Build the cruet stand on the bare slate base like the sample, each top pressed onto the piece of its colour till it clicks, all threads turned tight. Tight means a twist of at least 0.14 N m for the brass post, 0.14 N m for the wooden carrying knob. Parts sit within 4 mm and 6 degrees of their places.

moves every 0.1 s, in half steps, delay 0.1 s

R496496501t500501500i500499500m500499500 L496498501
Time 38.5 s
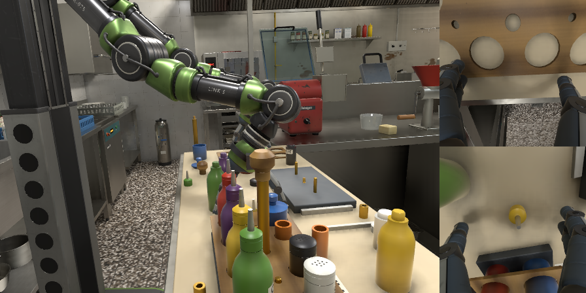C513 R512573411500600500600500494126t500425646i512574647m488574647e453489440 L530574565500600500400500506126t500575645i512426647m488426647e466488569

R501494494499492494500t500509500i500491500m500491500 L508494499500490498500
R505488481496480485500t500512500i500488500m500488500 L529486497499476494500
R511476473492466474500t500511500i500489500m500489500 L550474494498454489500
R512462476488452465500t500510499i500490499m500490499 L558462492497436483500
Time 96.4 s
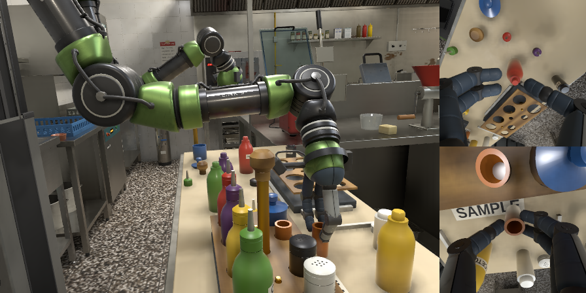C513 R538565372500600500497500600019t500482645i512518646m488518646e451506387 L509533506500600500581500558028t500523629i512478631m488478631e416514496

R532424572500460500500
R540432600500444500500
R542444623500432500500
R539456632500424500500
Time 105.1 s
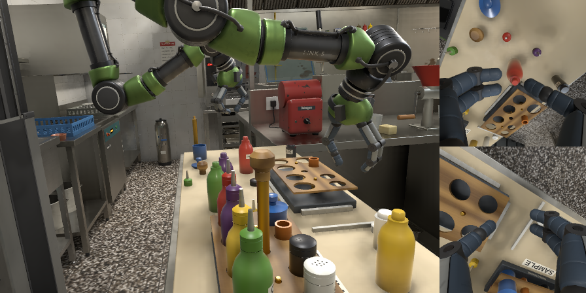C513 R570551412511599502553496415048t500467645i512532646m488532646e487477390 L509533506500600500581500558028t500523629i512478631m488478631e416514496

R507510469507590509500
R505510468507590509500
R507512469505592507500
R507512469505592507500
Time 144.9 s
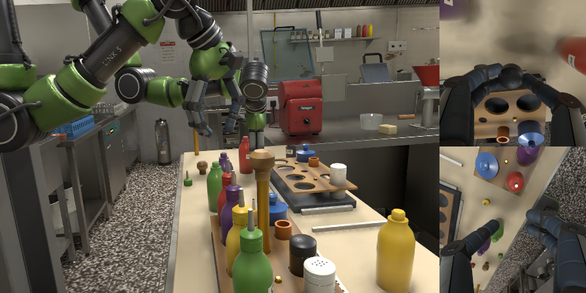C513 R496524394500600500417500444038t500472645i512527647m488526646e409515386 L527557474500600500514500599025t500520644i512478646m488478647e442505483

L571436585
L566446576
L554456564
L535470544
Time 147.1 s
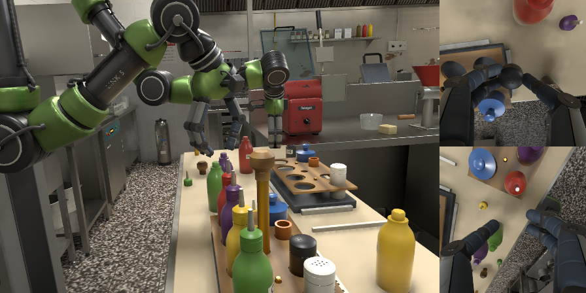C513 R496533394500600500417500444038t500472645i512527647m488526646e408524386 L541555489500600500514500599025t500520644i512478646m488478647e453508487

hold
L500478502
L503458507
L515444521
L530446540
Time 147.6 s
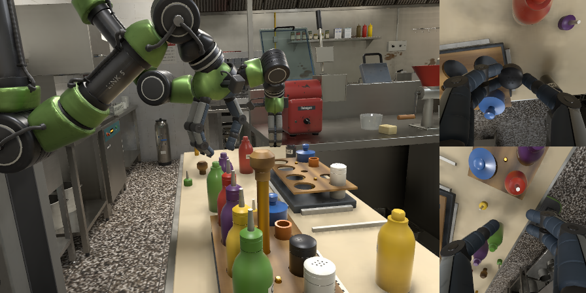C513 R496533394500600500417500444038t500472645i512527647m488526646e408524386 L541552490500600500514500599025t500520644i512478646m488478647e454508487

L550458565498500502500
L565476584496502501500
L574492593494502501500
L572508593492502501500
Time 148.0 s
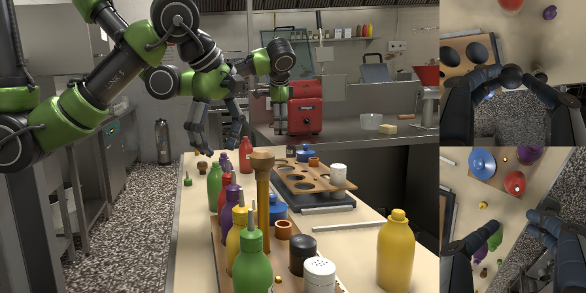C513 R496533394500600500417500444038t500472645i512527647m488526646e408524386 L549546500500600499515501599025t500520644i512478646m488478647e463501492

L556528576490500500500t500465481i500534483m500535482
L539546557490500500500
L521556532
L510554516
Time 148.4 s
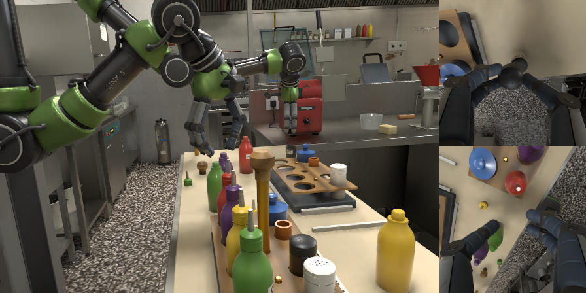C513 R496533394500600500417500444038t500472645i512527647m488526646e408524386 L558551511498600493515507599025t500520644i512478646m488478646e470495497

L501538504
L500520502
R498498500
hold
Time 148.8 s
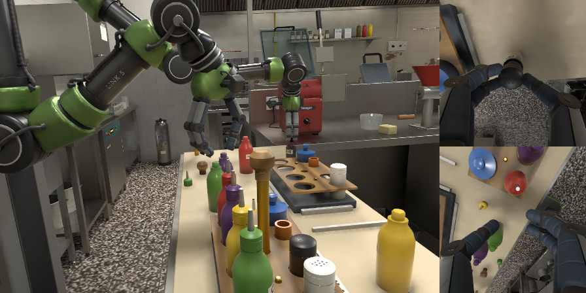C513 R496533394500600500417500444038t500472645i512527647m488526646e408524386 L559557512499600492515508599025t500521644i512478646m488478646e471494498

hold
hold
L496510501
L496520501
L496526499504500499500
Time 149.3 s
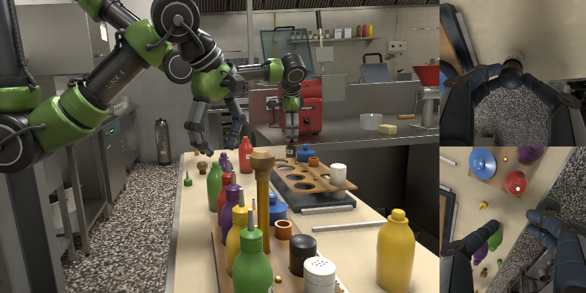C513 R496533394500600500417500444038t500472645i512527647m488526646e408524386 L559558513499600492515508599025t500521644i512478646m488478646e471494498

L496526499509500497500
L496526497509500497500
L496528499
L496532499
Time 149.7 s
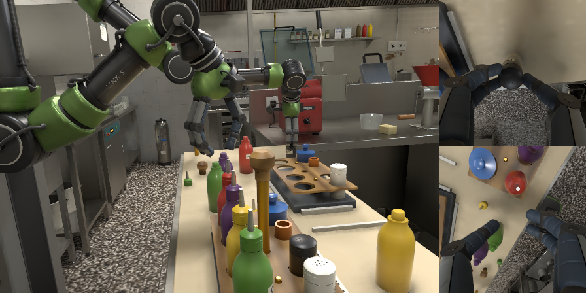C513 R496533394500600500417500444038t500472645i512527647m488526646e409524386 L559561513500600496515504599025t500521644i512478646m488478646e471494497

L496540499
L496538501
L494534501t500463478i500531486m500532486
L495518503
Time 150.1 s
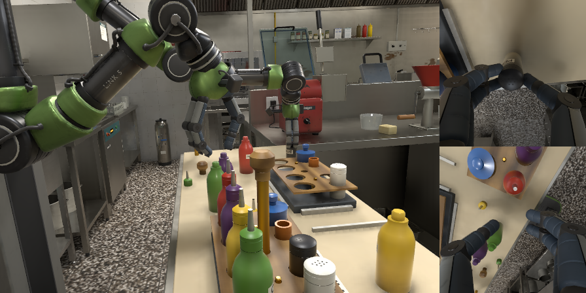C513 R495533394500600500417500444038t500472645i512527647m488526646e409524386 L559563512501600497515503599024t500521644i512479645m488479645e472493497

L495500503
L496486501
L496472501
L494462501
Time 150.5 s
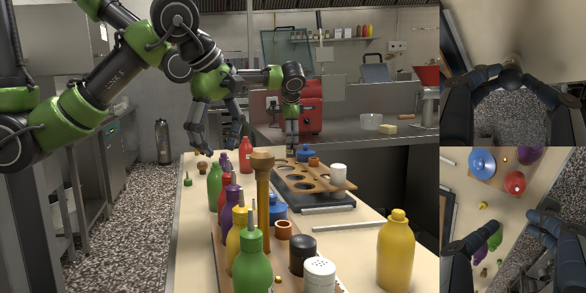C513 R497533394500600500417500444038t500472645i512527647m488526646e409524386 L559562512500600496515504599024t500520643i512479646m488478646e471494497

L494456499
L492466499
hold
hold
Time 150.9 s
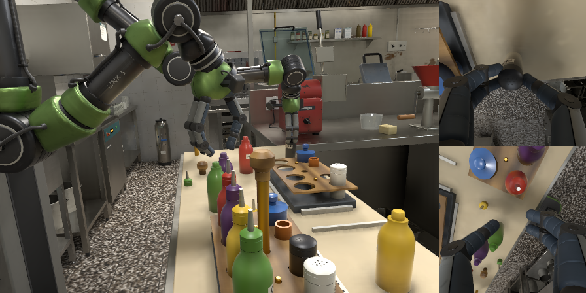C513 R496533394500600500417500444038t500472645i512527647m488526646e408524386 L559557513500600497515503599024t500520643i512478646m488478646e470495497

L500496500
hold
hold
hold
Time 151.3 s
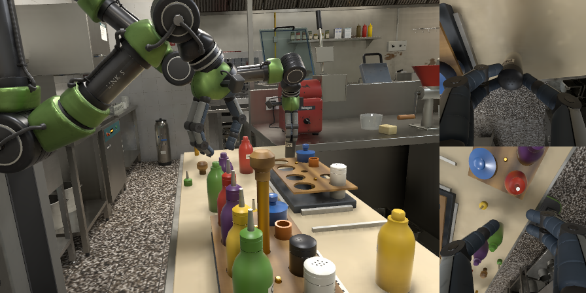C513 R496533394500600500417500444038t500472645i512527647m488526646e409524386 L559556513500600497515503599024t500520643i512478646m488478646e470495497

hold
hold
L496498499
hold
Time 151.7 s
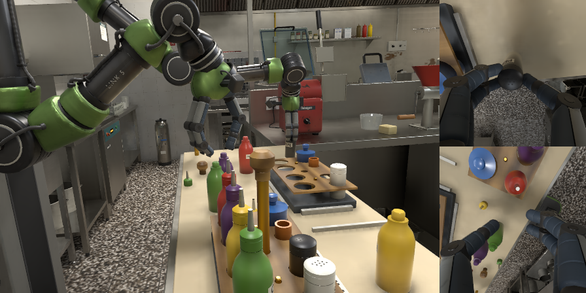C513 R496533394500600500417500444038t500472645i512527647m488526646e408524386 L559556512500600497515503599024t500520643i512478646m488478646e470495496

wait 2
L496484499
L496472499
L498466500
L498468500
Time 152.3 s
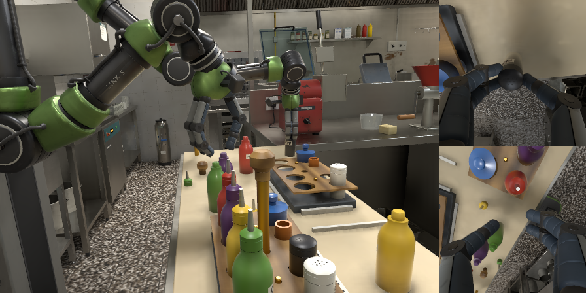C513 R496533394500600500417500444038t500472645i512527647m488526646e408524386 L559553512500600497515503599024t500520643i512478646m488478646e469496496

L498476500
hold
hold
hold
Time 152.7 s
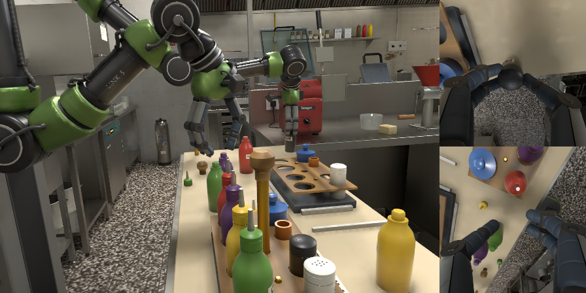C513 R496533394500600500417500444038t500472645i512527647m488526646e408524386 L559551512500600497515503599024t500520643i512478646m488478646e470495496

hold
L496478497
L497456491500504500500
L499430467502518498500t500464479m500533484
L502416440504536499500
